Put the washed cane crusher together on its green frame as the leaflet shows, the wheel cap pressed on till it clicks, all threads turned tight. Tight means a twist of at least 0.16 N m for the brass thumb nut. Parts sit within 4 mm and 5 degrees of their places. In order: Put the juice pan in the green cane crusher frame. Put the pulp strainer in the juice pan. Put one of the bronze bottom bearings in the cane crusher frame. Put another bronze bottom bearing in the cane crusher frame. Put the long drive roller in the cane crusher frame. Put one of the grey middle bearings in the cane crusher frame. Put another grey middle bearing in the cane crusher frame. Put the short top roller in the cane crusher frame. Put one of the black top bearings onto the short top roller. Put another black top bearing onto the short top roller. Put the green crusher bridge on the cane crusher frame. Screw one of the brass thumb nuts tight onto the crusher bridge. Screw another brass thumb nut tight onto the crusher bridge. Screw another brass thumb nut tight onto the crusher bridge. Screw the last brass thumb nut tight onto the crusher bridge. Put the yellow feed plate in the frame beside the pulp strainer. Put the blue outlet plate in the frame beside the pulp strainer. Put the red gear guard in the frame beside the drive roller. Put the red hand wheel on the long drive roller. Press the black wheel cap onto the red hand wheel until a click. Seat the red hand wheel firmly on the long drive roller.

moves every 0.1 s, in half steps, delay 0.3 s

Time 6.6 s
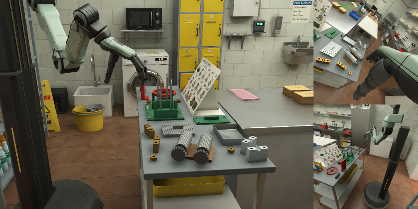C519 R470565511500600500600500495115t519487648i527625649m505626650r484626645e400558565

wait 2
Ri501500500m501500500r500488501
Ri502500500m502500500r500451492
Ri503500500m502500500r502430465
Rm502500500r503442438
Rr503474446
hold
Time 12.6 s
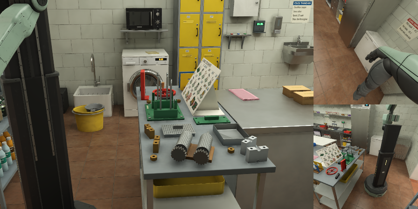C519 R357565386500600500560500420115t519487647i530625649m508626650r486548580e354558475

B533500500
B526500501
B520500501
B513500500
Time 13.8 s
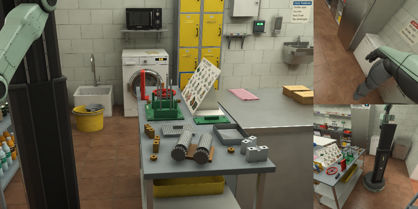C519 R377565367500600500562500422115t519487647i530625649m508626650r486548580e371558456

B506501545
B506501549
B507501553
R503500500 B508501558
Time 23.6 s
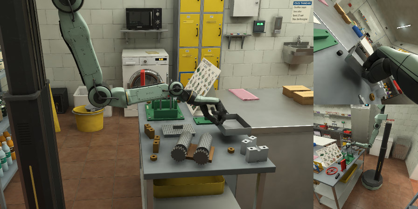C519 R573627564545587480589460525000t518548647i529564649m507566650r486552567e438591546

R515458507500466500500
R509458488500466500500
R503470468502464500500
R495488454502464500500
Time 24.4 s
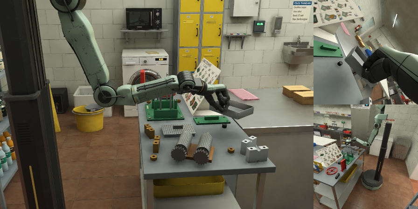C519 R577614563550587503565461565000t518548647i529564649m507566650r486552567e446588541

R497560477502466502500
R497558483502472502500
R498550489502480500500
R497542493502486500500
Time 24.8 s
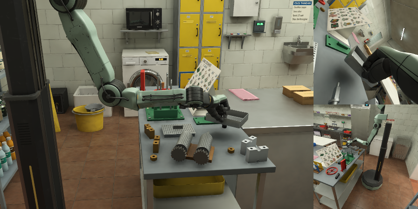C519 R575625556546587518544459580000t519548648i529564649m510566650r486552567e453585535

R498530498
R498518500t504530486i497486494m495482490
R498508500
hold
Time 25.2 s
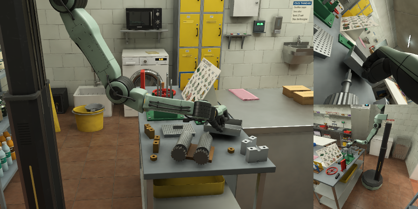C519 R575636554543587526533459585000t519548648i530563649m512566650r486552567e463580530

Rt507530486i498483492m504485491
hold
hold
Rt504529487i497484493m502484491
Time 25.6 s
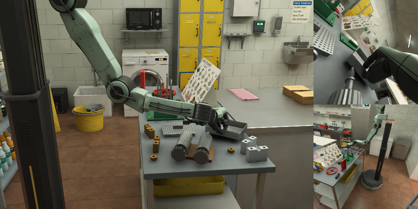C519 R575638554543587525533459585000t518548647i529565650m503564649r486552567e463580530

R500502500502496500500
R500506500502488500500
R500510498502480500500i495485493m497482489
R500512498502476500500
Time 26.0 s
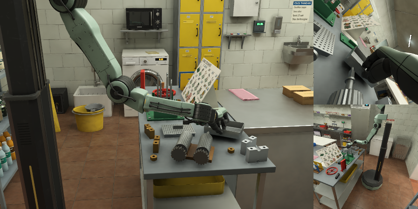C519 R575638554542587526532459585000t520548648i532564650m510566650r486552567e464580530

R502512498502476500500
R500512500502482500500i497483492m505485491
R498510500500490500500
R498506500500496500500
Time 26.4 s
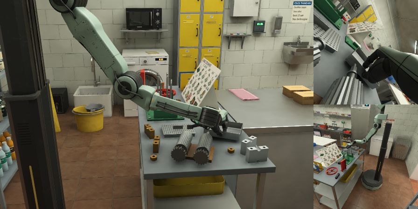C519 R575641555537587533518458589000t518548647i530565650m502564649r486552567e475572526

R500502500
R500502500
hold
hold
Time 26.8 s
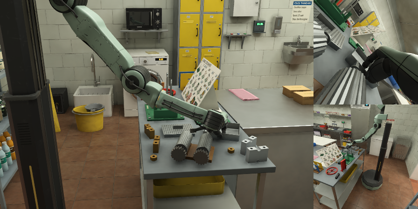C519 R575643555536587535514458590000t519548648i531564650m503564649r486552567e480568525

R500502502500500500500t502518493i497490496m503490495
R500500500t500503499i499498499m501498499
R500498500t500499500i500501500m499500500
Rm499500499
R500496500t500499500m499500499
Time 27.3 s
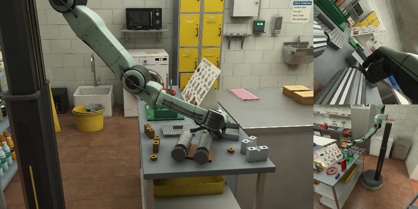C519 R575643555535587535514458590000t519548648i531565650m504566650r486552567e480568525

R500492500t500499500i500500499m500500499
R500486500t500496500i500504500m499503500r500500501
R500474500t501492500i500510500m502509500r500498505
R500454500t501489500i500511500m503511500r500497508
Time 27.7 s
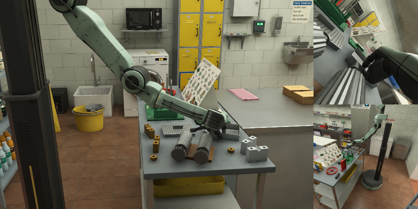C519 R575642555535587535514458590003t518545648i531567650m502567650r486552567e479569525

R498438502500502500500t501493501i499507500m503507500r500497508
R499434504502510500500m503503500r500499506
R498440508504518503500m503500500r500500504
R498444510504524503500r500500503
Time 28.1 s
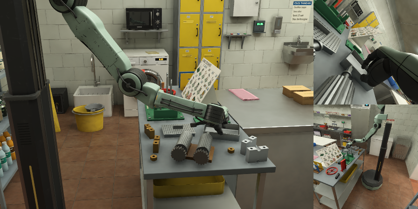C519 R575632555536587534514458590023t519535648i531577650m505577649r487549575e474573527

R497448514505530503500
R496452518507534504500
R496456518505536503500
R496460520505536503500
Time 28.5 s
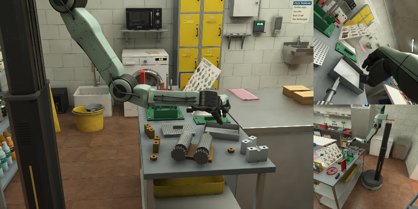C519 R575620556540587530531457585024t519535649i530578650m508578649r487548579e463580530

R496460520505534503500
R496462522505534503500
R494466521505536503500
R489472524505536503500
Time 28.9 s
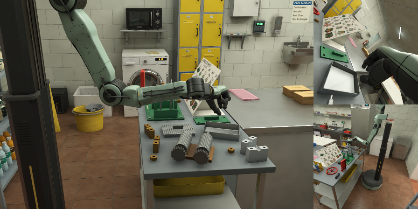C519 R574610560544587522554455571024t519535649i530578650m508577649r487548579e452586536

R484478529505534503500
R479492530505534503500
R478506528505536503500
R477520524505536503500
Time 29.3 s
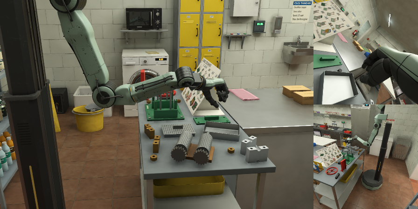C519 R572604564546588515570454555024t519535649i530578650m508577649r487548579e446588539

R478528518505534503500
R479532514505534503500
R481536510505534503500
R484538509505534505500
